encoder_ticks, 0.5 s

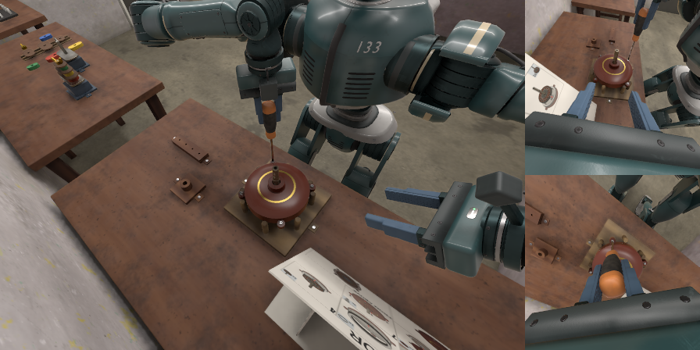R joints 105 28 -74 124 -67 100 -127, 289 -63 246, 1 1 -100, -73 68 0, 29. L joints 105 83 -93 112 -33 73 -70, 369 235 272, -1 -84 -54, -100 6 -7, 54. Torso joints 379. Base. Camera 604 220 623, -39 -41 -82, -64 77 -8
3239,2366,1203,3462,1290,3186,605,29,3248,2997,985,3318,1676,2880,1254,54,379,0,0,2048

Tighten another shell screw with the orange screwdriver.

3259,2370,1162,3467,1287,3155,765,0,3248,2995,985,3316,1676,2880,1254,54,378,0,0,2048
